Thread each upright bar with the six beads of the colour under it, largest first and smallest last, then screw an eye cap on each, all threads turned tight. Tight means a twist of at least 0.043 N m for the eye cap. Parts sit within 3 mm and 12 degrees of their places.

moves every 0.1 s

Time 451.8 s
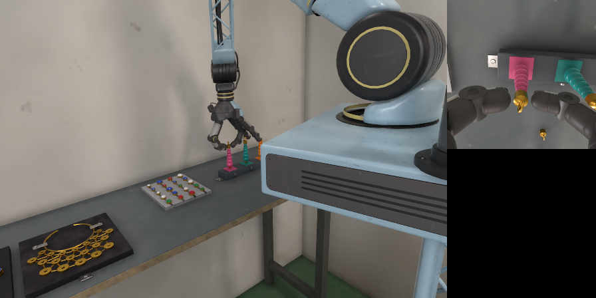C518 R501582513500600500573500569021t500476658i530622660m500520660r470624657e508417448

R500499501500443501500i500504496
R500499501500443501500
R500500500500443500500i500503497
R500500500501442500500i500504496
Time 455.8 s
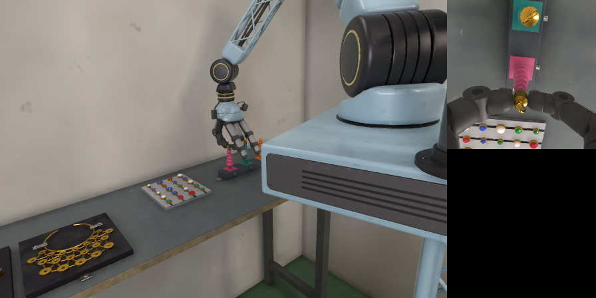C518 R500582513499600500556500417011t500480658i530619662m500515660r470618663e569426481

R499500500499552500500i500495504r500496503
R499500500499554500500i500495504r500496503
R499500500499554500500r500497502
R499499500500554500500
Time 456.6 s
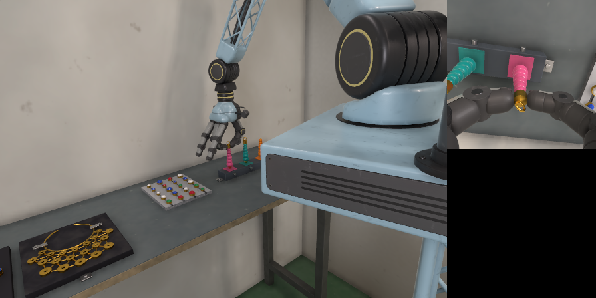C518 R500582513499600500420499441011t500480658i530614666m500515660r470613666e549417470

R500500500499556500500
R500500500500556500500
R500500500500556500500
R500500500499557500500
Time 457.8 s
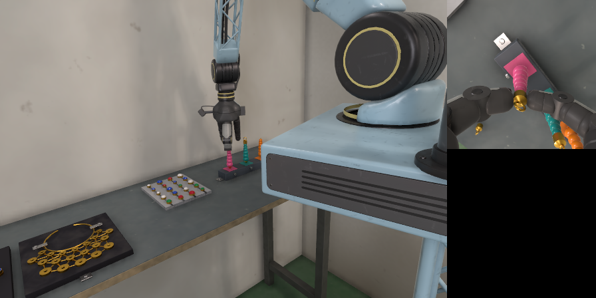C518 R501582514500600500517500598011t500480658i530614666m500515660r470613666e519415454

R500500499500556500500
R500500499499556500500
R500500499499556500500
R500500499499556500500
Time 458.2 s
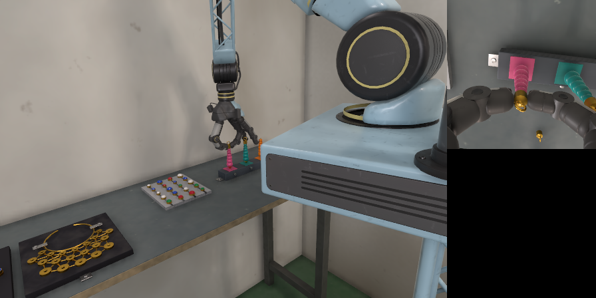C518 R501582514499600500582501557012t500480658i530614666m500515660r470613666e509417449

R500500499500556500500
R500500499500557499500
R499500499500556499500
R499501499499554500500
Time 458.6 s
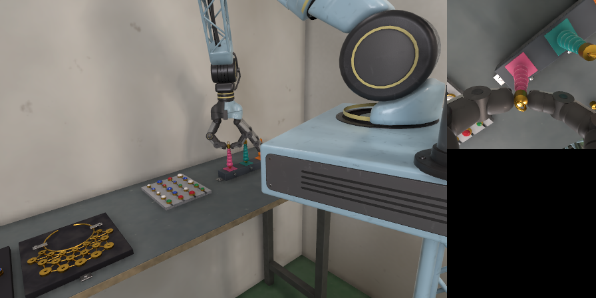C518 R500582513500600500598500482012t500481658i530614666m500515660r470613666e498421442

R500501500500553500500
R500500500500552500500
R499500500500551500500
R500500500499550500500
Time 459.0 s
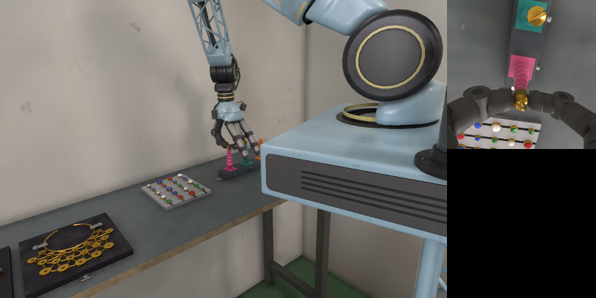C518 R500582513499600500562501421011t500481658i530614666m500515660r470613666e488426437

R500501500499549500500
R500501500500549500500
R500500500500546500500
R500500500500530500500
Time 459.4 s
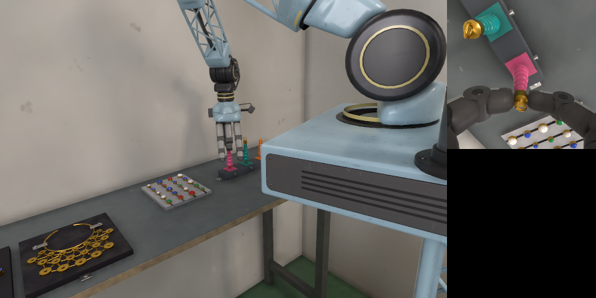C518 R500582513499600500501500400011t500481658i530614666m500515660r470613666e480432432

hold
R501500500500502500500
hold
hold
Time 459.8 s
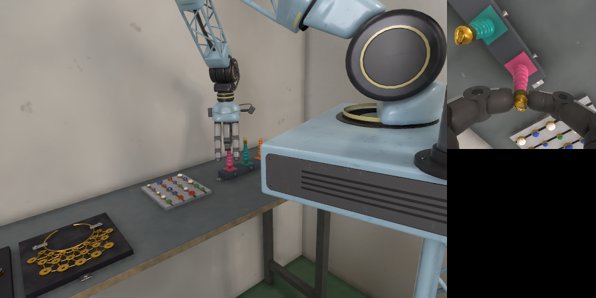C518 R500582513499600500496500400011t500481658i530614666m500515660r470613666e479433432

R501500500500496500500t500501500m500498499
R501500500500489500500t500499500m500499500
R501500500500475500500m500501500
R501500500500461500500t500499500
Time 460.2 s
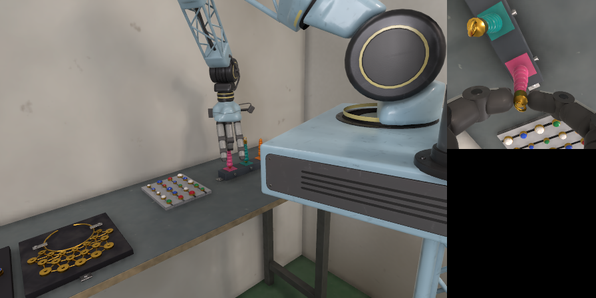C518 R500582513500600500512500401013t500480658i530614666m500516660r470613666e481432433

R501500500500453500500t500499500m500501500
R501500500501451500500t500498500m500502500
R500500500501450500500t500496500m500504500
R500500499500448500500
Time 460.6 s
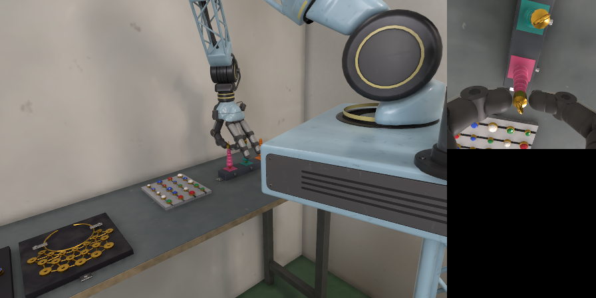C518 R501582513500600500577500437018t500477658i530614666m500519660r470613666e490426438

R500499500500447500500t500498500i500503498r500503498
R500499501500447500500t500501500i500507495r500507495
R500499500501446500500t500501500i500508494m500501500r500509493
R500500500500446500500i500506495r500508494
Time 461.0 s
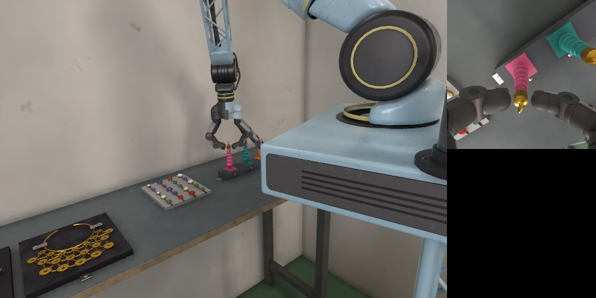C518 R500582513500600500600500507020t500477658i530620661m500520660r470620661e499421443

R501500500500445500500i500505496r500505495
R501500501500445500500i500503497
R500499501501443500500i500502498r500502498
R500499500500443500500i500503497
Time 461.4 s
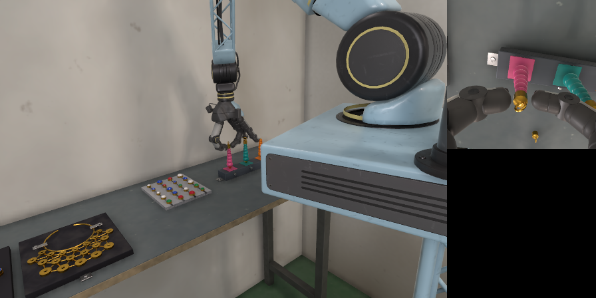C518 R501582514500600501565499576021t500477658i530622660m500521660r470620661e509417449

R500500500500443500500
R500500501500443500500r500505496
R500500501500442500500
R500499500500442500500r500502498
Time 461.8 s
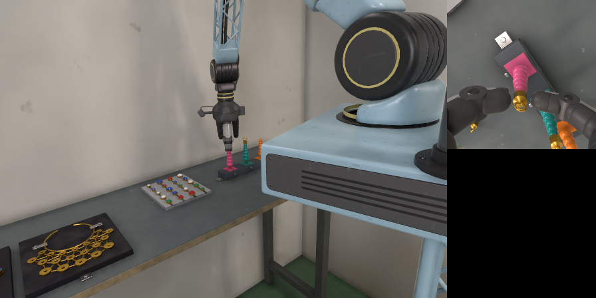C518 R500582514500600500491500600021t500477658i530622659m500521660r470625657e519415455

R500500500500443500500
R499500500500443500500
R499500500500443500500
R499500500500443500500
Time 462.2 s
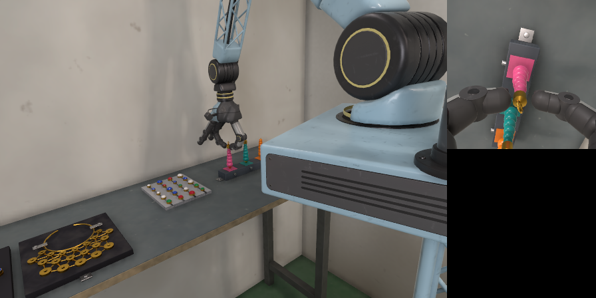C518 R500582514500600500422500562021t500477658i530622659m500521660r470625657e529414460

R500500500500443500500
R500500499500443500500
R500500499500443500500
R500500499500443500500
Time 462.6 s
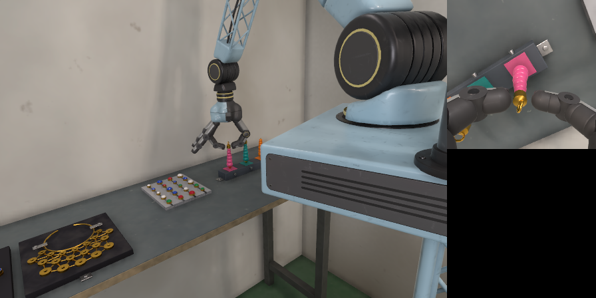C518 R500582513500600500400500497021t500477658i530622659m500521660r470625657e540415466

R500500499500443500500
R500500500500443500500
R500500499500443500500
R501500500500443500500
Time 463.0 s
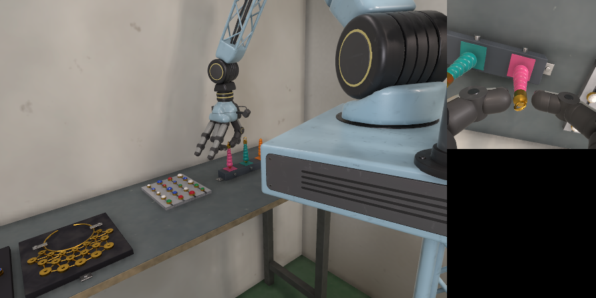C518 R500582513500600500433500426021t500477658i530622659m500521660r470625657e550417471

R501500499500443500500
R501500500500444500500
R500500499500445501500
R500500499500446500500
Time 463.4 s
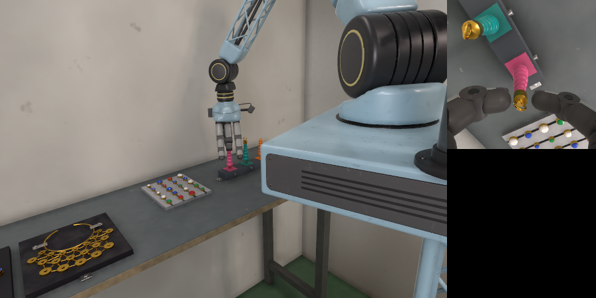C518 R500582513500600500515500401021t500477658i530622659m500521660r470625657e561422477

R501500500501447500500
R500500500501448500500
R501501500500449500500
R501500500500457500500
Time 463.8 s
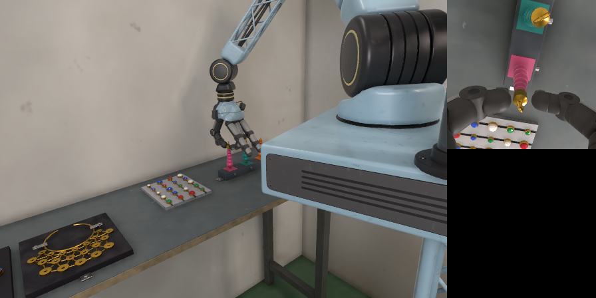C518 R500582513500600500577500436021t500477658i530622659m500521660r470625657e571427482

R500500500500476500500
R500500499500492500500
hold
hold
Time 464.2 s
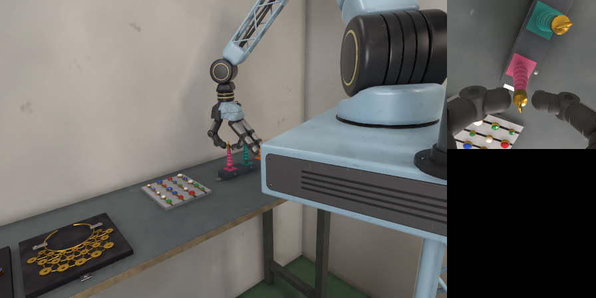C518 R501583513500600500585500447021t500477658i530622659m500521660r470625657e574429483

R500500500500502500500t500501500i500503497m500499500
R500500500500503500500t500505500m500495500
R500500500500504500500
R500500500500504500500i500503497m500495500
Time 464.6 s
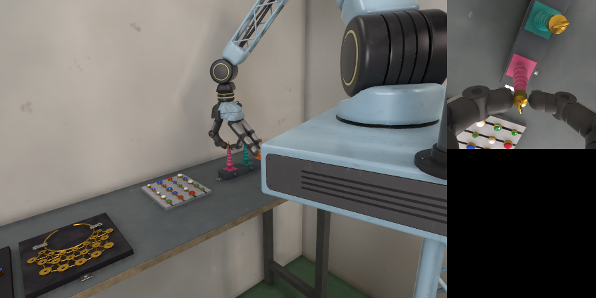C518 R500583513500600500583500444014t500480658i530621660m500517660r470625657e573428483

R500500500500505500500t500499500m500495500
R500500500500505500500m500498500
R500500500500509500500t500501499i500502498m500497498r500498502
R500500500500515500500i500500499m500498498r500494505
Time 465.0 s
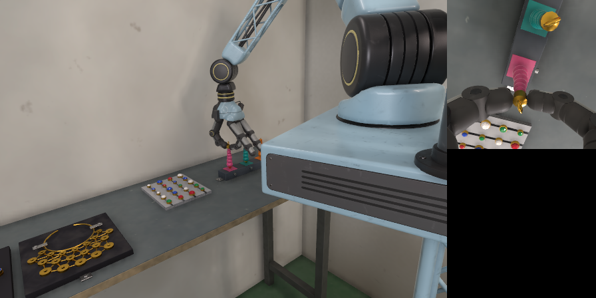C518 R501583513500600500577500436013t500479658i530620661m500515660r470624658e572428482

R499500500500529500500t500503499i500499501m500497498
R499500500500542501500i500499500r500495504
R499499500500550500500i500501499r500495504
R499499500499553500500r500494504
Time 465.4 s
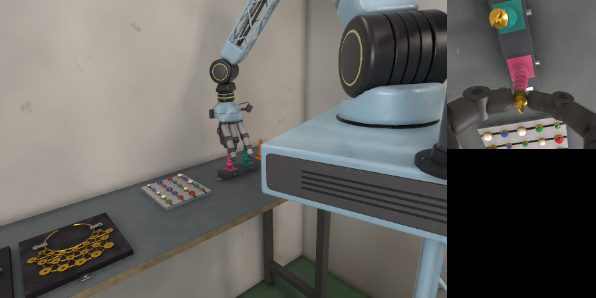C518 R500582513500600500528500404012t500480658i530618662m500515660r470617663e565423479

R499499500499554500500i500495503
R500500500500554500500
R500500501500554500500
R500500501500556500500
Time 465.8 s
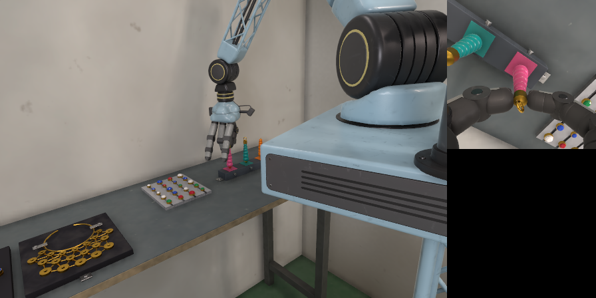C518 R500583513499600500454500411011t500480658i530613666m500515660r470613666e555419474

R500499501499557500500
R500500500499556500500
R500500500499556500500
R500500500500556500500
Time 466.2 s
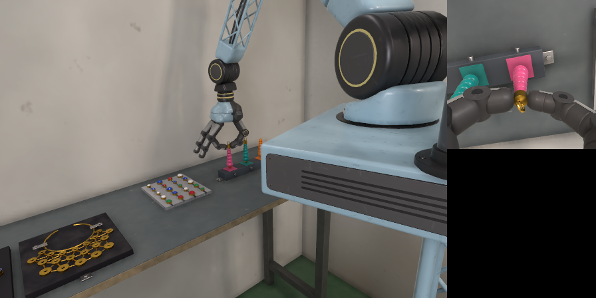C518 R500582514499600500404499471011t500480658i530613666m500515660r470613666e544416468

R500499500500557500500
R500500500500556500500
R501500500499556500500
R501500500499556500500
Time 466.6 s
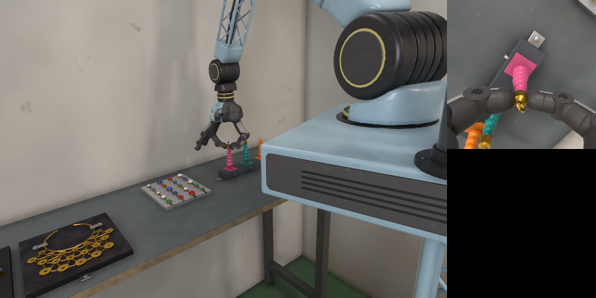C518 R500582514499600500412500547011t500480658i530613666m500515660r470613666e534415463

R501500500500557500500
R500500500500556500500
R500500499500556500500
R500500500499556500500
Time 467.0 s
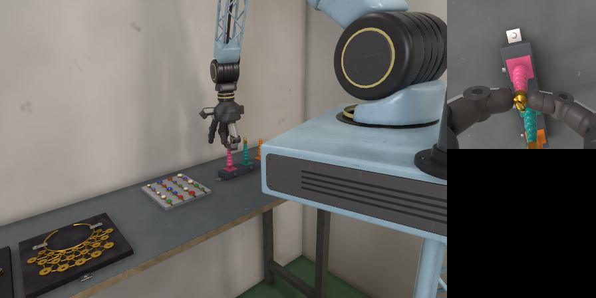C518 R500582514499600500472500596011t500480658i530613666m500515660r470613666e525414458

R501500500499557500500
R501500499499556500500
R501500499500556500500
R500500499500556499500
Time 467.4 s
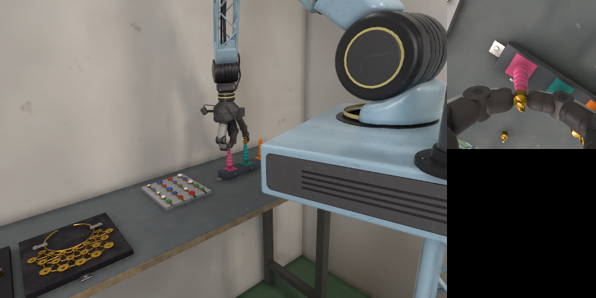C518 R501582514499600500549500587011t500480658i530613666m500515660r470613666e515416452

R500500499500556499500
R500500499499556500500
R500500499500557500500
R500500499500557500500
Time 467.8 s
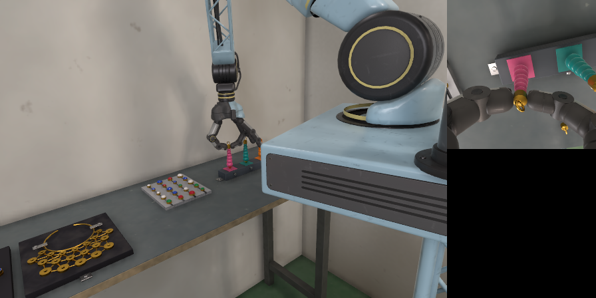C518 R501582513500600500597500526011t500480658i530613666m500515660r470613666e504419446

R499500499500556500500
R500500500499554500500
R500500500499553500500
R499500500500552500500
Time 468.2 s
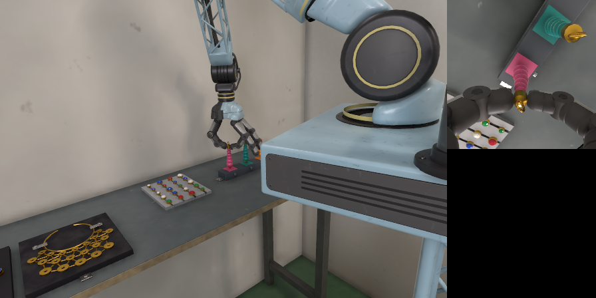C518 R500582513499600500588501452011t500480658i530613666m500515660r470613666e494423440

R500500499500551500500
R500500500500550500500
R500500500499550499500
R500500500499549499500
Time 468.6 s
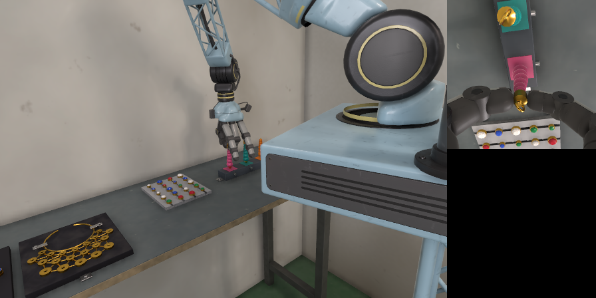C518 R500582513500600500536500407011t500480658i530613666m500515660r470613666e485429435

R500500500500548500500
R500500500500535500500
R500500500500517500500
R500500501500504500500
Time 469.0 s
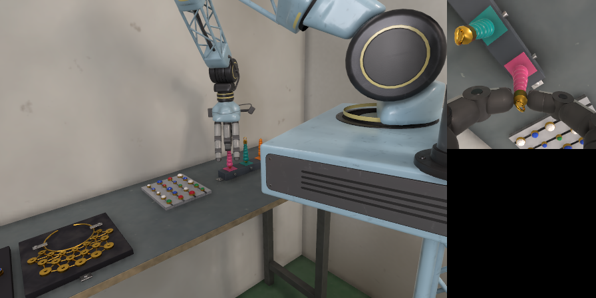C518 R500582513500600500496500400011t500480658i530613666m500515660r470613666e479433432

R501500500
hold
hold
R500500500500496500500i500500501m500498500r500500501
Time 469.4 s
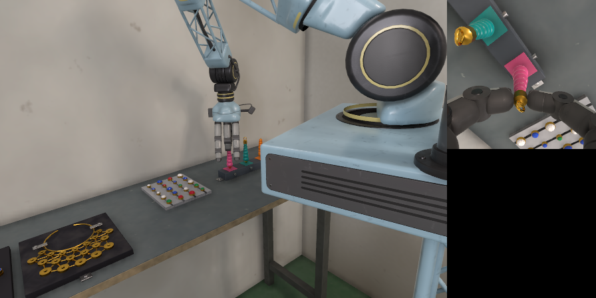C518 R500582513500600500496500400011t500480658i530613666m500515660r470613666e479433432

R500500500500490500500t500501500m500499500
R501500500500475500500t500499500i500499500m500501500r500499500
R501500500500461500500i500499500r500500499
R500500500500453500500r500501499
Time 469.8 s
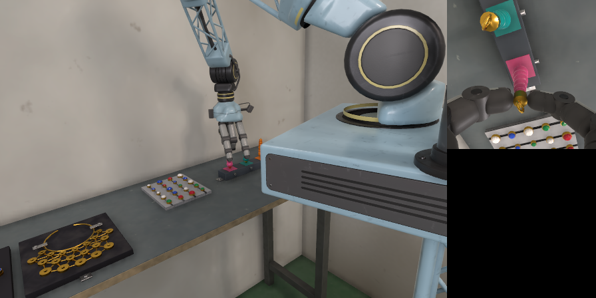C518 R500582513500600500535500406014t500479658i530612666m500516660r470612666e483430434

R500500500500451500500t500499500m500501500r500501499
R500499500501449500500t500497500m500502500
R501499500501448500500t500496500m500504500
R501499500500448500500t500497500i500502499r500501499
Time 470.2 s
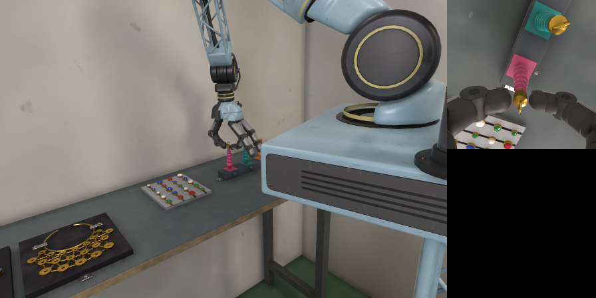C518 R501582513500600501588500452019t500477658i530612666m500519660r470613666e492424439

R500500500500447500500t500499500i500507495r500506496
R500500500500446500500i500509493r500508494
R501500500500445500500t500501500i500508493r500508494
R501499501500445500500i500506495r500506495
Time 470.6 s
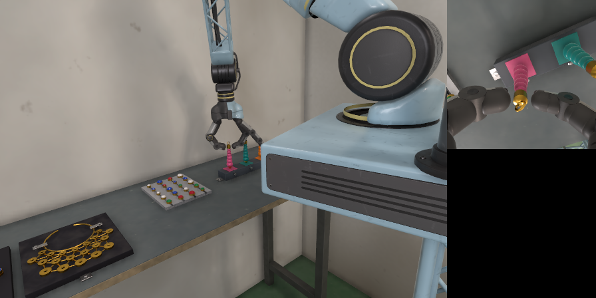C518 R501582513500600500596500526021t500476658i530621659m500520660r470621660e502419445

R500500501500444500500i500504497r500505496
R500499501500444501500
R500500500500443501500
R500500500501443500500
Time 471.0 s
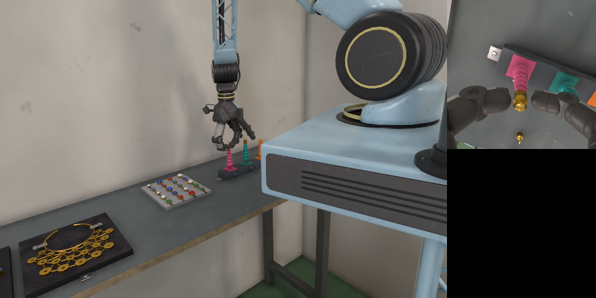C518 R501582514500600500549500587020t500477658i530624657m500520660r470625657e512416451

R500500500501442500500
R499499500500443500500
R500499501500443500500
R500500500500443500500
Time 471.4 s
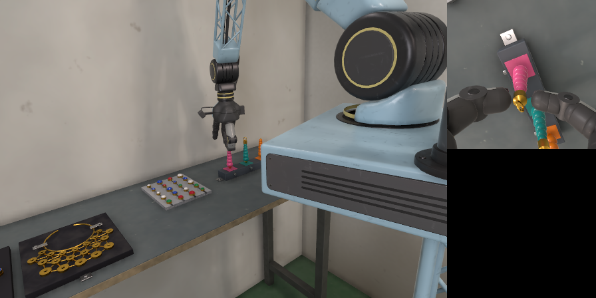C518 R500582514500600500471500596020t500477658i530624657m500520660r470625657e522415456

R500500499500442500500
R500500500500443500500
R500500501500443500500
R499500500500443500500
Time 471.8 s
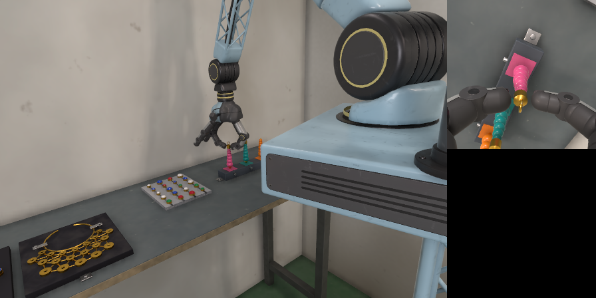C518 R500582514500600500411500545020t500477658i530624657m500520660r470625657e532414462

R499500499500442500500
R500500499500443500500
R500500499500443500500
R500500499500443500500
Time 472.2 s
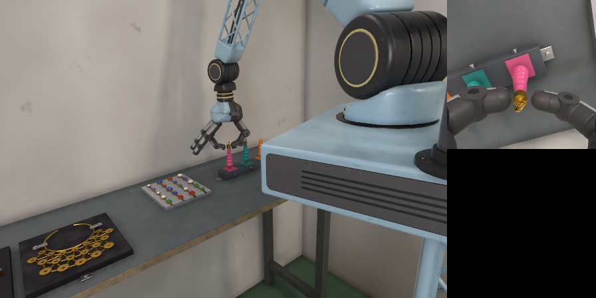C518 R500582513500600500406500466020t500477658i530624657m500520660r470625657e542416467

R500500499501443500500
R500500499501443500500
R500500499500442500500
R500500500500442500500
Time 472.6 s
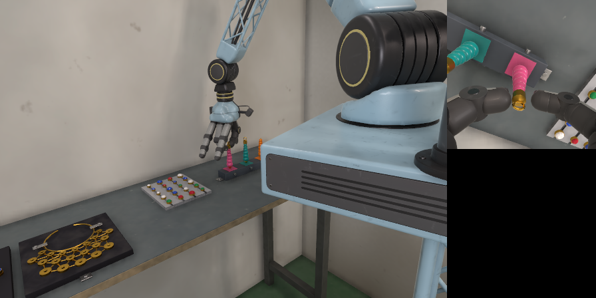C518 R500582513500600500460500409020t500477658i530624657m500520660r470625657e553418473

R501500500500444500500
R501500500500447500500
R501500499500463500500
R500500500500483500500
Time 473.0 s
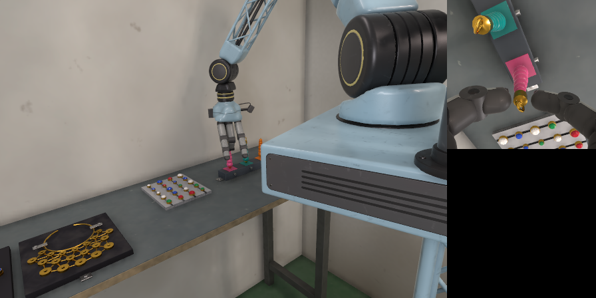C518 R500582513500600500521500402020t500477658i530624657m500520660r470625657e563422478

hold
hold
hold
R500501501500502501500t500503500m500497500
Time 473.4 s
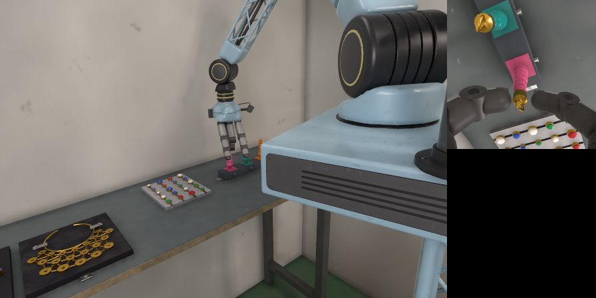C518 R500582513500600500521500402020t500477658i530624657m500520660r470625657e563422478

R499501500500503501500t500505500m500495500
R500501500500504500500m500495500
R500501500500504500500t500504500m500495500
R500500500500504500500t500499500m500494500
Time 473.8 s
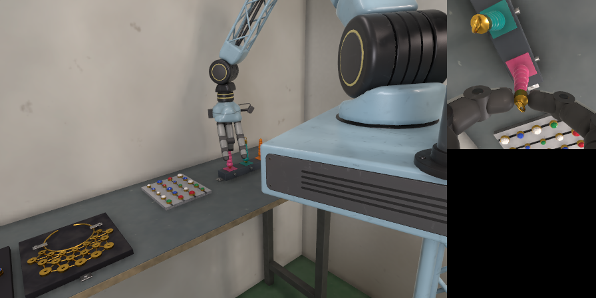C518 R500583513499600500516500401012t500481658i530624657m500516661r470625657e563422478

R500500500500505500500t500500499i500499501m500497498r500498501
R500500500500509500500i500495505r500494505
R500501500500515500500i500493506r500493506
R500500500500530500500r500495504
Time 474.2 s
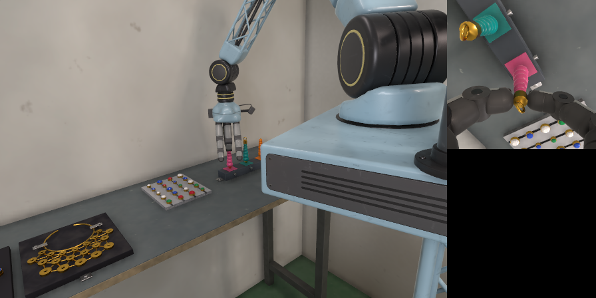C518 R500583513499600500504500400012t500480658i530621660m500515660r470620660e561422477

R499499500499546500500r500494505
R499499501499555500500i500496503m500499499r500495504
R499500501499556500500
R500500501500557500500
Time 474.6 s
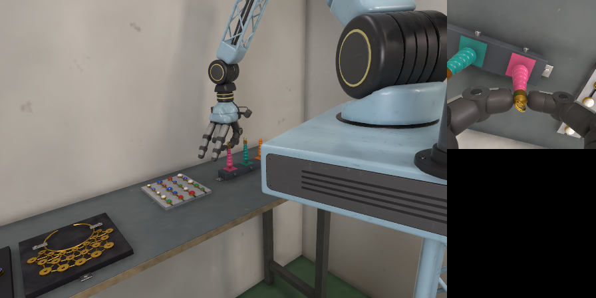C518 R500583513499600500432499427012t500480658i530615665m500515659r470614665e552418472

R500500501500558500500t500502499i500497502m500498500r500498501
R500500500500558500500
R500499500499558500500
R500499500499559500500
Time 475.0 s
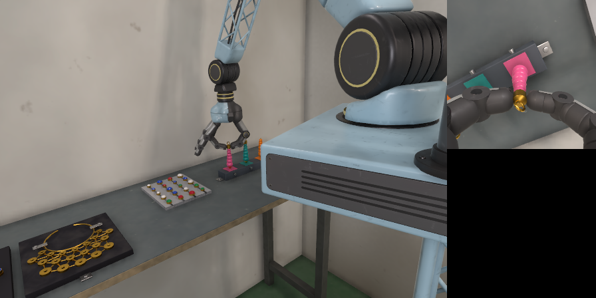C518 R500583514499600500400499500012t500480658i530613666m500515660r470612666e541416467

R500500500499559500500
R500500500500559500500
R500500500500558500500
R500500500499558500500
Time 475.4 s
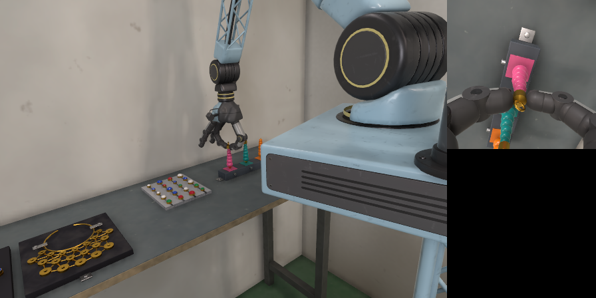C518 R500583514499600500432499573012t500480658i530613666m500515660r470612666e531415461

R500500500499559500500
R500500500499559500500
R500500500500558499500
R500500500499558499500
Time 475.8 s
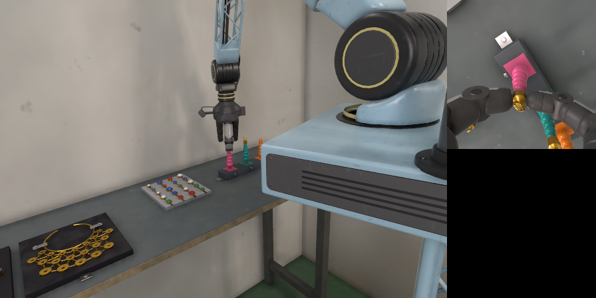C518 R501583514499600500498500600012t500479658i530613666m500515660r470612666e521415456

R500500499499559500500
R500501499499559500500
R500501499500559500500
R500500499500557499500
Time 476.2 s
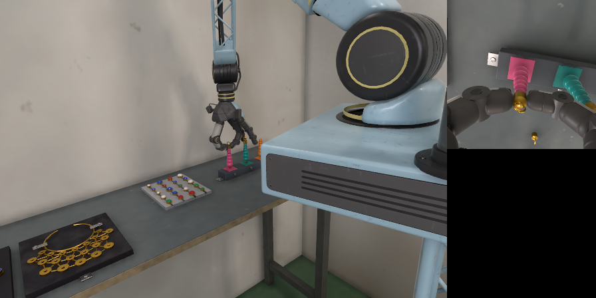C518 R500583514499600500579501562012t500480658i530613666m500515660r470612666e510417450

R500500499500556500500
R500501499499555500500
R500501499499555500500
R500500500500543499500
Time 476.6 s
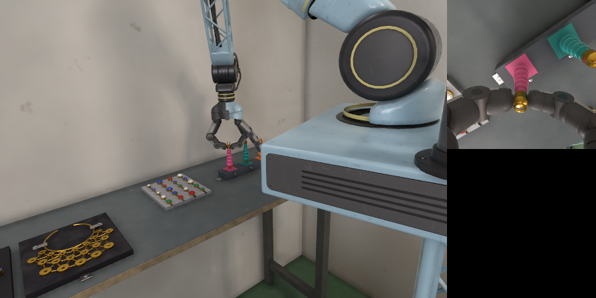C518 R501583514499600500599501490012t500480657i530613666m500515660r470612666e499421444

R500500500500522499500
R500500500
hold
hold
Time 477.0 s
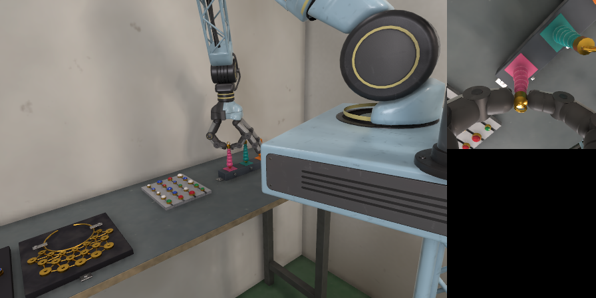C518 R501582514500600500598500479012t500480657i530613666m500515660r470612666e496422442

R500500499500502500500m500496498r500501500
R500500499500506500500t500505498i500498501m500492496r500499501
R500501499500515500500t500507497i500494504m500487493r500494504
R500500500500523500500t500508496i500492505m500487493r500493505
